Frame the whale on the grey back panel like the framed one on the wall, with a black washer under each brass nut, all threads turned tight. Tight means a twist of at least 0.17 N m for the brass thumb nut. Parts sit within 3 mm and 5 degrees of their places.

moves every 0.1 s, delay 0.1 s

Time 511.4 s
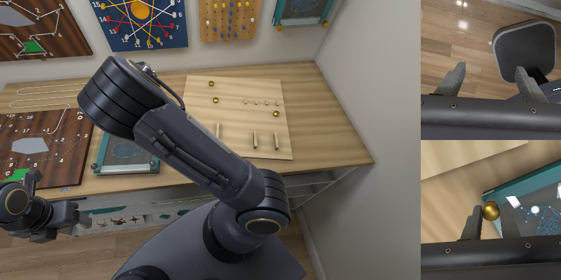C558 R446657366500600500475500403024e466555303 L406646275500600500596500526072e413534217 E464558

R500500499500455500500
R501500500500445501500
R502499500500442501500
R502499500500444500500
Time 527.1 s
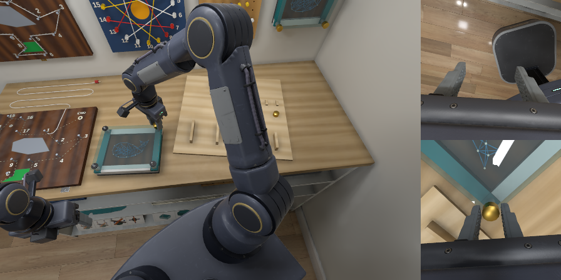C558 R446658366500600500410500544029e502552337 L406646275500600500596500526072e412534217 E464558

R500500499500445500500
R501500499500447500500
R501499500500467500500
R501499499500486500500
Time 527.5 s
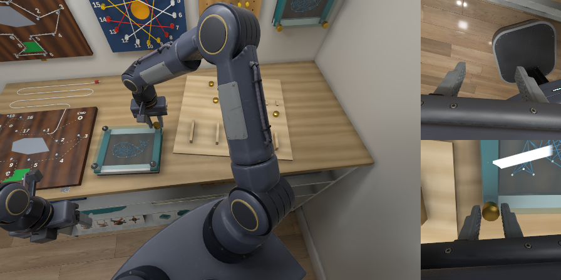C558 R446658365500600500402500478029e506555341 L406646275500600500596500526072e412534217 E464558

hold
hold
R500500499500503500482
R500500499500508501500
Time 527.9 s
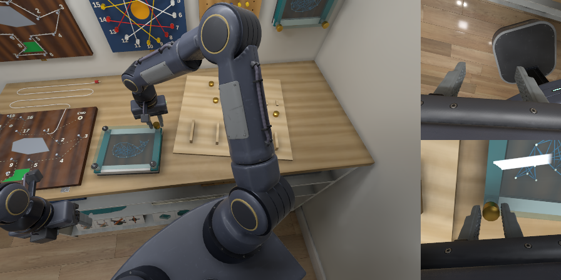C558 R446659365500600500403500477029e505555341 L406646275500600500596500526072e412534217 E464558

R500499500500525501500
R501499500500544500500
R501499500500554500500e486493486
R501499500500556500500
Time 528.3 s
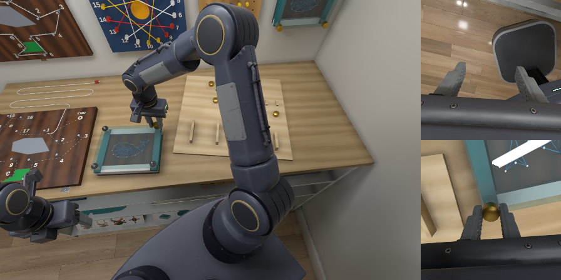C558 R446659365500600500404500529024e502553338 L406646275500600500596500526072e412534217 E464558

R501499500500556500500
R501499500500557500500
R501499500500556500500
R501499499500557499500
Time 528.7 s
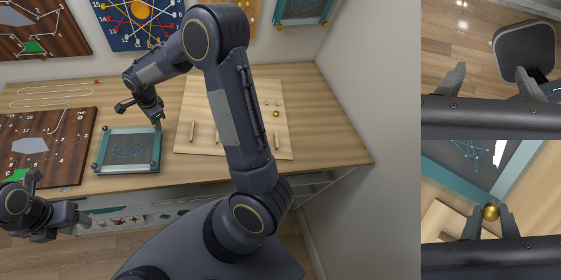C558 R446658366499600500454500589024e498550332 L406646275500600500596500526072e413534217 E464558

R501499499500556499500
R501499499500555500500
R501499499500556500500
R501499499500557500500
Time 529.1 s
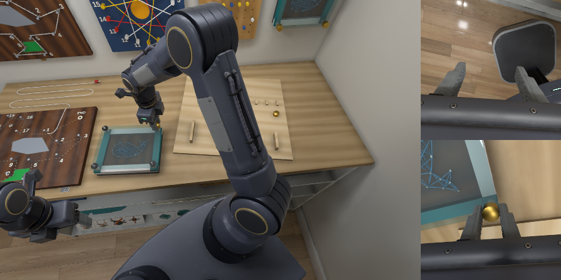C558 R446658366500600500532500595024e492549327 L406646275500600500596500526072e413534217 E464558

R501499499500556500500
R501499499499557500500
R501500499499556500500e482501485
R501500499500555500500
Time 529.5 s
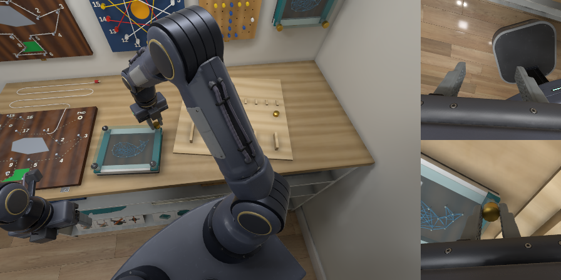C558 R446658366500600500590500543024e486548321 L406646275500600500596500526072e413534217 E464558

R501500499500556500500
R501500499500556500500
R501500499500557500500
R501500499500556500500
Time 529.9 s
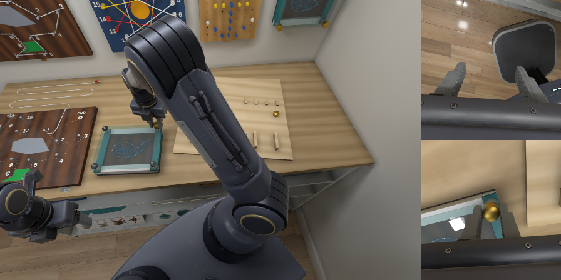C558 R446658366500600500594500466024e479549315 L406646275500600500596500526072e413534217 E464558

R501500499500556500500
R501500499500557500500
R501500499500556500500
R501500499500556499500
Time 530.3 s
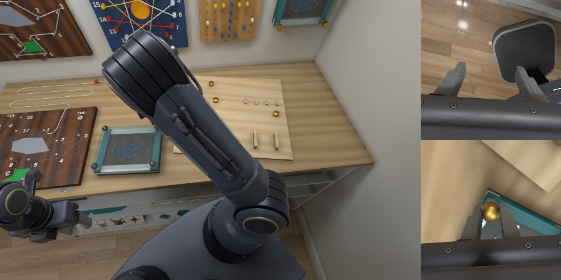C558 R446658366500600500540500408024e472552309 L406646275500600500596500526072e413534217 E464558

R501500499499555499500e479513485
R501500499500553500500
R500500499500534500500
R500500499500514500500
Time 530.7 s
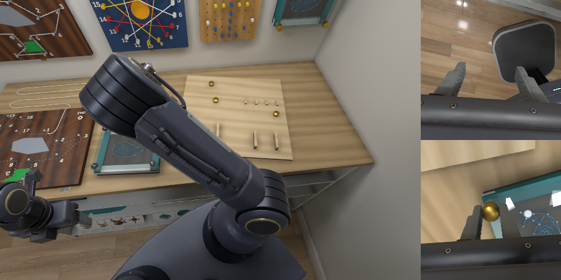C558 R446658366500600500473500404024e466556304 L406646275500600500596500526072e413534217 E464558

hold
hold
R501500499500497500510
R501500499500492500505
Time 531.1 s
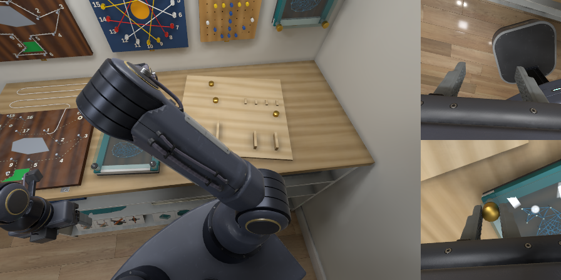C558 R446658366500600500472500404024e465556303 L406646275500600500596500526072e413534217 E464558

R501500499500473500500
R501500500500454500500
R501499501500443500500
R501499501500443501500
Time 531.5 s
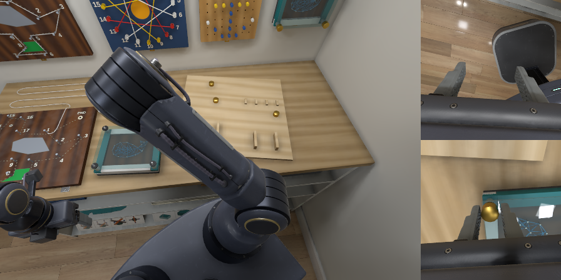C558 R446659366501600500525500403029e470553308 L406646275500600500596500526072e413534217 E464558

R501499500500441501500
R501499499500441500500
R501499499500441500500
R501499500500443500500
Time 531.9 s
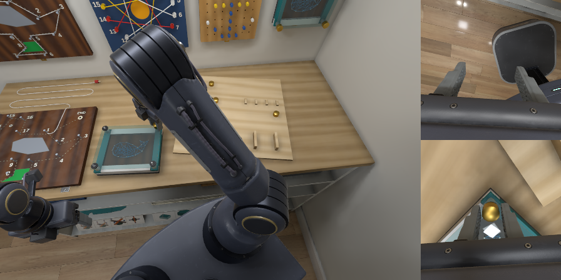C558 R446659365501600500589499454029e478550314 L406646275500600500596500526072e413534217 E464558

R501499500500442501500
R500499499500443501500e514498513
R501499499500441500500
R501499499501441500500
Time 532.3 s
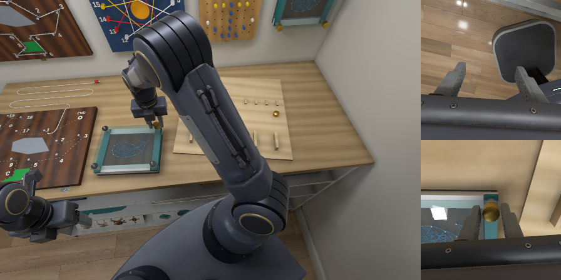C558 R446659365500600500594500535029e485548320 L406646275500600500596500526072e413534217 E464558

R501499500501443500500
R501500500500442500500
R501499500500442500500
R501499500500442500500
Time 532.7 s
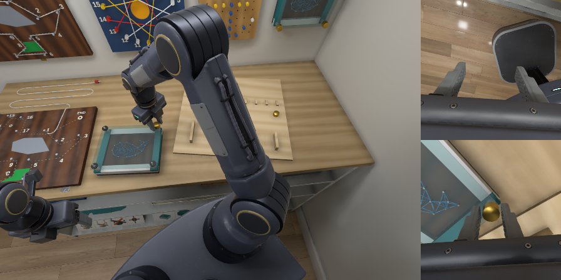C558 R446659366500600500538500593029e491549327 L406646275500600500596500526072e413534217 E464558

R501499499500442500500
R500500499500443500500
R501500499500443500500
R501499499500443500500
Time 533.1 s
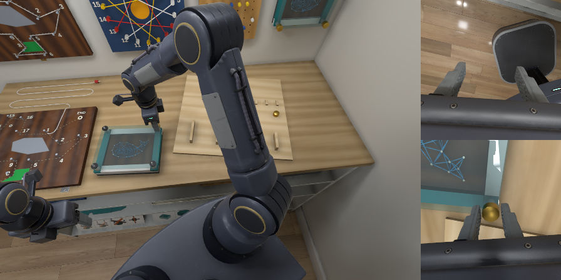C558 R446659365500600500457500590029e497550333 L406646275500600500596500526072e413534217 E464558

R501499500500442500500
R500499500500442501500
R501500499500441501500
R501499499500441500500e509506510
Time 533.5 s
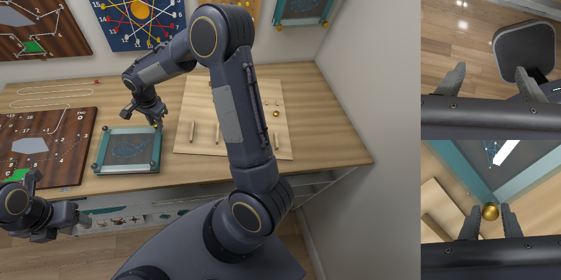C558 R446659366500600500404500529029e503553338 L406646275500600500596500526072e413534217 E464558

R501499499501443500500
R500499499500445500500
R501500499500465500500
hold
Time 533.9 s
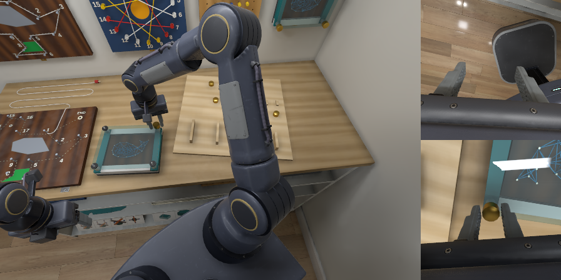C558 R446658365500600500408500460029e506555342 L406646275500600500596500526072e413534217 E464558

R501500499500498500500
hold
hold
R500499500500502500482
R500499500500507500500
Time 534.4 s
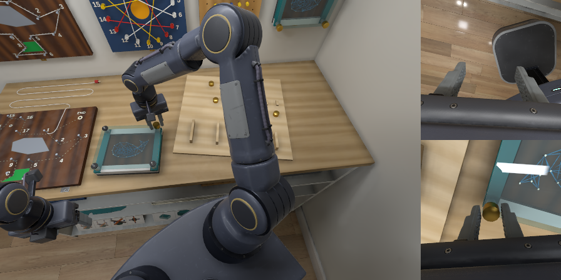C558 R446659365500600500409500459029e506555342 L406646275500600500596500526072e413534217 E464558

R501499499500525500500
R501499499500544500500
R501499499500555500500
R500499499500557500500
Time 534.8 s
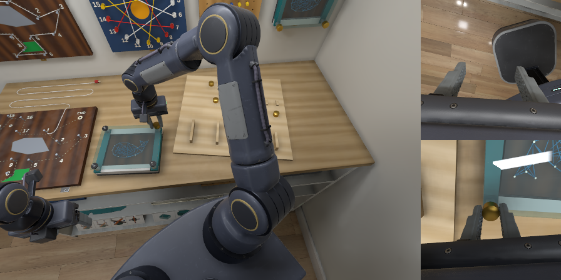C558 R446659366500600499400500501024e504553339 L406646275500600500596500526072e413534217 E464558

R500499499500556500500
R500499499500556500500
R500499499500556500500
R500499499500556500500
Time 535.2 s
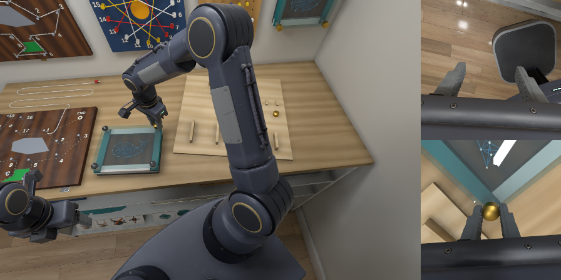C558 R446659366500600500431500573024e499551334 L406646275500600500596500526072e412534217 E464558

R500499499500555500500
R500500499500557500500e483496485
R499500499500556500500
R499500500500556500500
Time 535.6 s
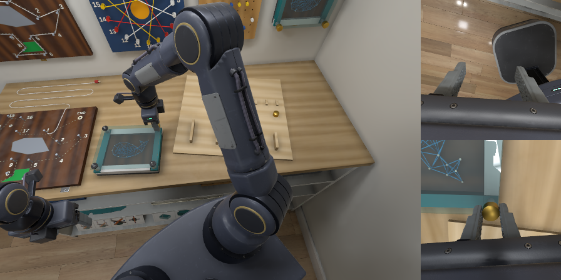C558 R446659366500600500504500600024e493549328 L406646275500600500596500526072e412534217 E464558

R499500500500556500500
R500500500500557500500
R500500500500556500500
R500500500500556500500
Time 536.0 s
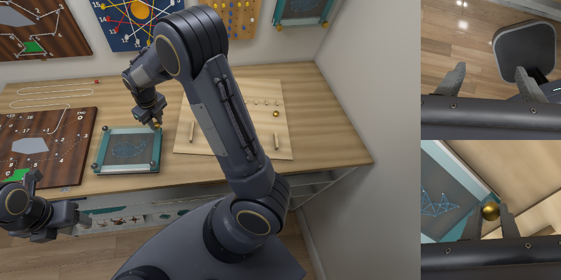C558 R446659366500600500575500566024e487548323 L406646275500600500596500526072e412534217 E464558

R500500500500555500500
R500500500500556500500
R500500500500556500500
R501500500500556500500e480505483
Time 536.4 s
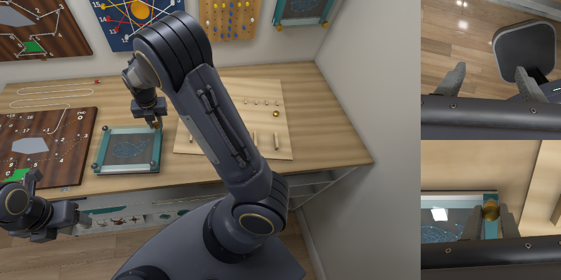C558 R446659365500600500600500492024e481549317 L406646275500600500596500526072e412534217 E464558

R501500500500555500500
R501500500500557500500
R501500500500557500500
R501500500500555499500
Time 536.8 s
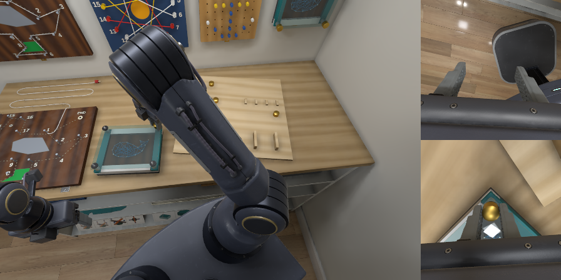C558 R446659366500600500563500423024e473551310 L406646275500600500596500526072e413534217 E464558

R501500499500545499500
R501500499500535500500
R501500499500524500500
R502500499500518500500
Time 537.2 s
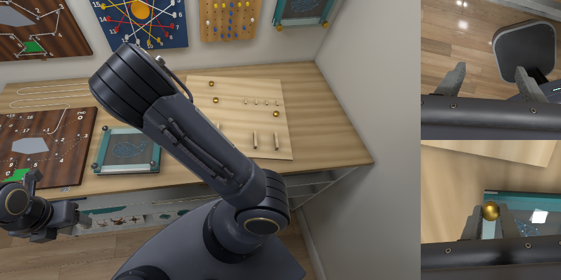C558 R446659366500600500509500400024e469554306 L406646275500600500596500526072e413534217 E464558

R502500499500512500500
R502500499500508500500
R501500499500505500500
hold
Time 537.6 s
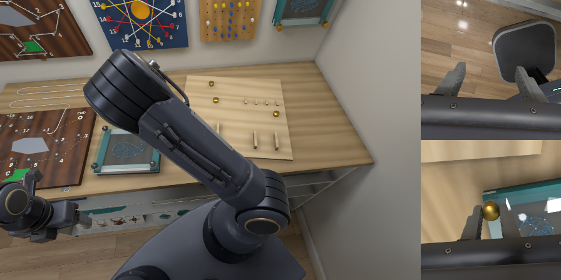C558 R446659366500600500493500400024e468554305 L406646275500600500596500526072e413534217 E464558

hold
R501500499500510500500
R501500499500520500500
R501500499499523500500
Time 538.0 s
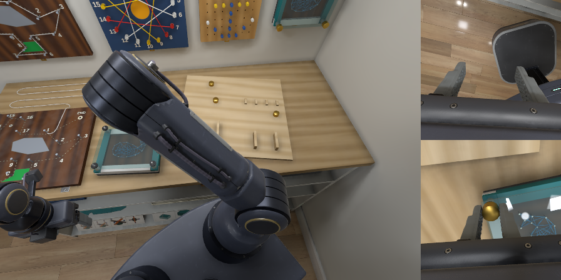C558 R446659366500600500483500401024e466555304 L406646275500600500596500526072e413534217 E464558

R501500499499520500500
R501500499500515500500
R501500499500511500500
R501500499500507500500
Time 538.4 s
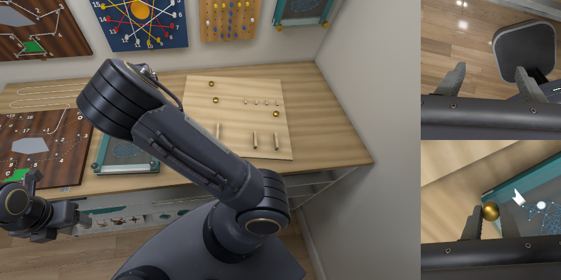C558 R446659366500600500459500409024e465557303 L406646275500600500596500526072e413534217 E464558

hold
R501500499
hold
hold
hold
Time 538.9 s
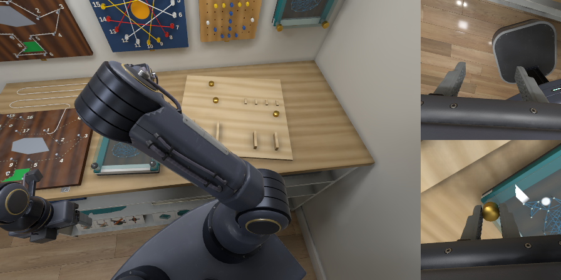C558 R446659366500600500455500410024e464557303 L406646275500600500596500526072e413534217 E464558

R501500499500510500500
R501500499500520500500
R501500499500523500500
R501500499500520500500e492508494
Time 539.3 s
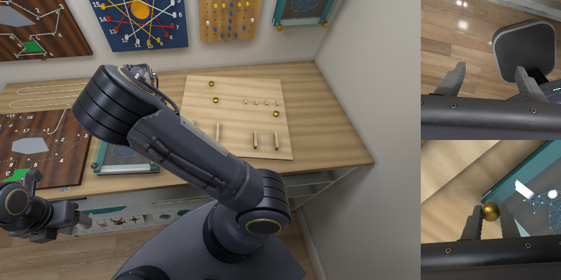C558 R446659366500600500438500422024e463558301 L406646275500600500596500526072e413534217 E464558

R501500499500515500500
R501500499500511500500
R501500499500507500500
hold
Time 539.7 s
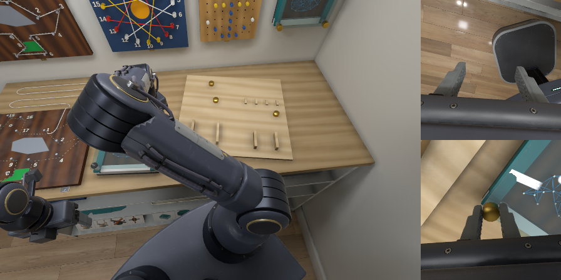C558 R446659366500600500426500433024e461560300 L406646275500600500596500526072e413534217 E464558

hold
hold
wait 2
R501500499500498500510
R501500499500494500505
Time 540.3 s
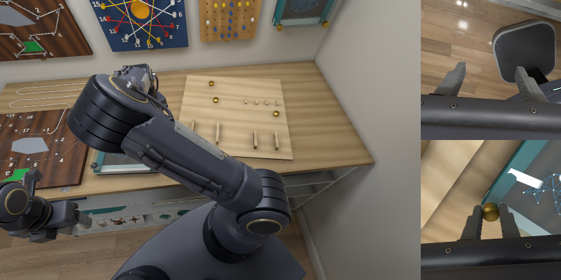C558 R446659366500600500425500433024e461560300 L406646275500600500596500526072e413534217 E464558

R501500499500479500500
R500500500500463500500
R501499501500454501500
R501499500500452501500
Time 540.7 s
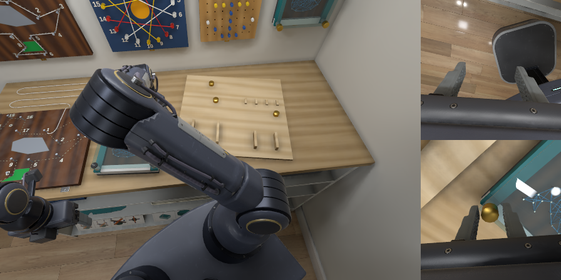C558 R446659366501600500454500411030e465557303 L406646275500600500596500526072e413534217 E464558

R501499500500453500500
R501499500500455500500
R501498500500471500500
R501499499500489500500
